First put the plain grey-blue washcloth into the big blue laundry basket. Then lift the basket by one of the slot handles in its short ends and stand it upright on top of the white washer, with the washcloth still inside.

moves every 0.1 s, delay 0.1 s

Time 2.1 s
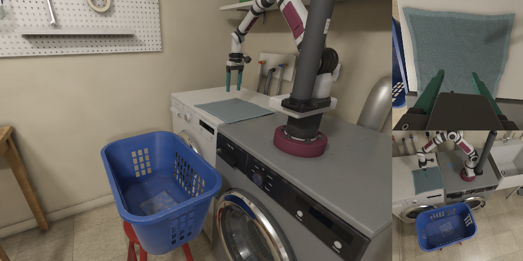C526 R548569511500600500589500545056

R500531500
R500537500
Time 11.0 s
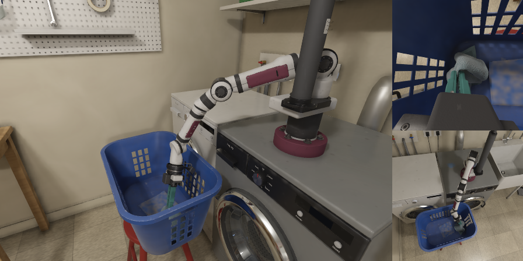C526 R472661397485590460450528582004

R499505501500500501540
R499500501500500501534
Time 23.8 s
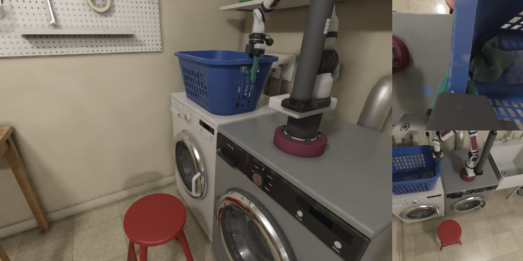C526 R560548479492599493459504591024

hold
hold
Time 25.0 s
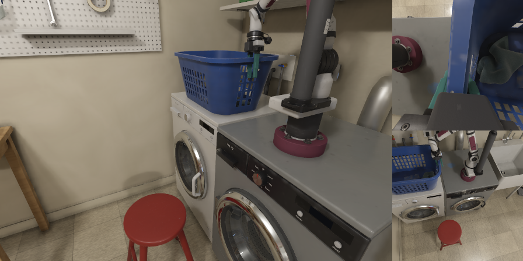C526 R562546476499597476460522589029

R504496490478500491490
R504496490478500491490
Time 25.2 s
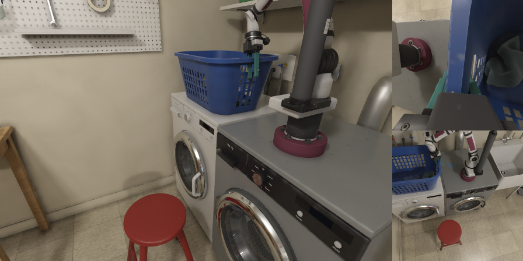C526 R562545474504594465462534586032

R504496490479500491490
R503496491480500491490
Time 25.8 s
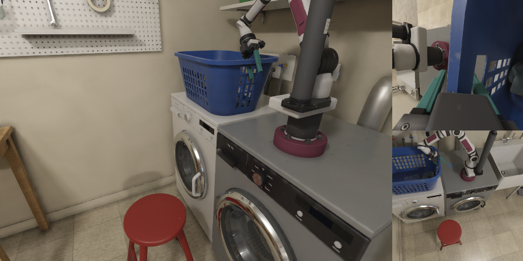C526 R564542470516577438469564571057

R501501497
R501501498
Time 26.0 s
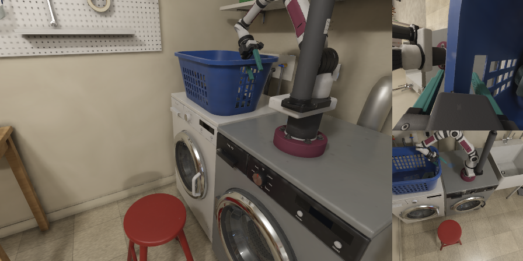C526 R564541470518573434471568567058

R499496503
R497489510499500500500
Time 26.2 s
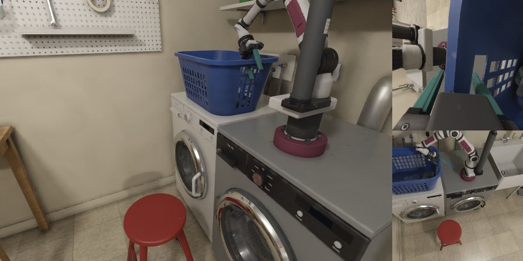C526 R564541470518573434471568567058

R494481517501500501500
R493475521503500501500
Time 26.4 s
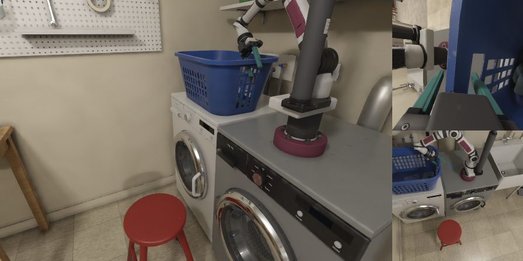C526 R563538473518573434470568567058

R491472521506500502500
R489470519510500503500
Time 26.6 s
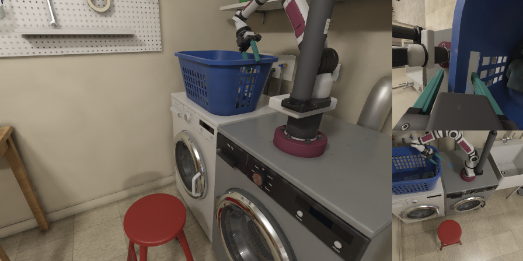C526 R562532478517575436470566569058

R486468512512499503500
R482467502513498502500
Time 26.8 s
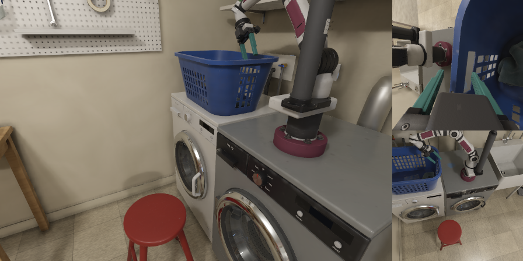C526 R559525482516581443468559574058

R482471497512498501500
R486478497509498501500
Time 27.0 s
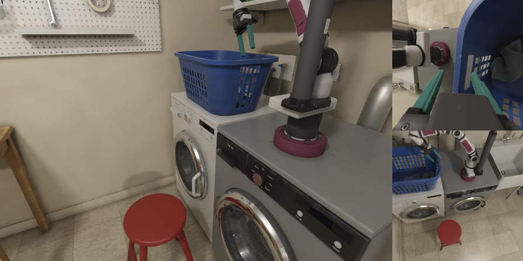C526 R555518481515586452466551579058

R492487499505499501500
R497495499
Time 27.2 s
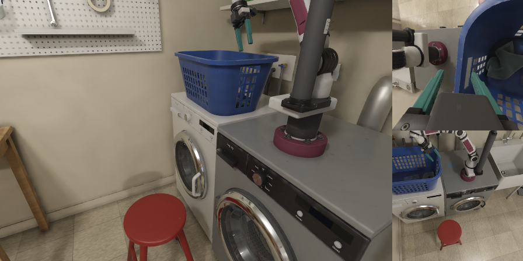C526 R552514481516589457464546582058

R499499500
hold
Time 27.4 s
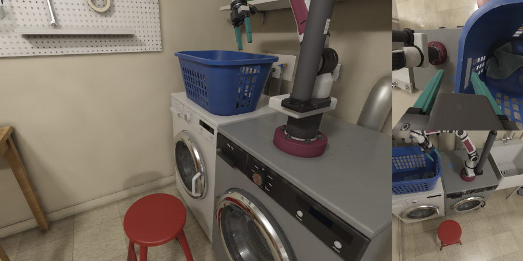C526 R552513481515589458464545582058

R500500500
hold
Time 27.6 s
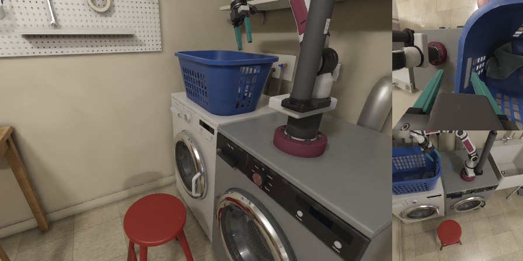C526 R552513481515589457464545582058

hold
hold
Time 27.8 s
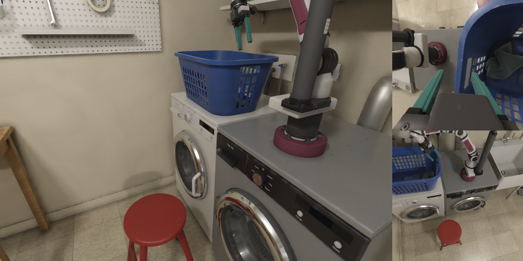C526 R552513481515589457464545582058

hold
hold
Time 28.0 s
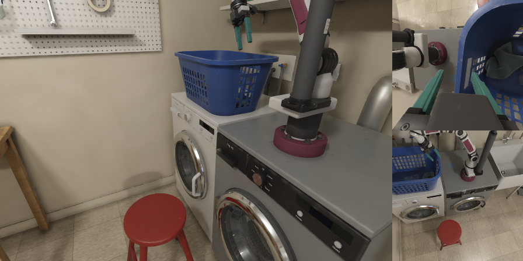C526 R552513481515589457464545582058

hold
hold
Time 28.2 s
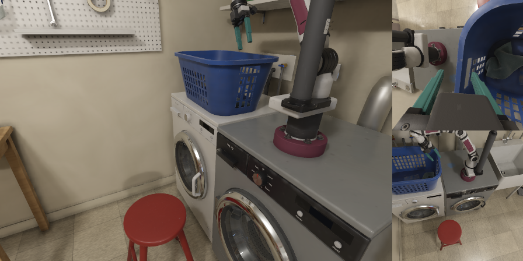C526 R552513481515589457464545582058

done
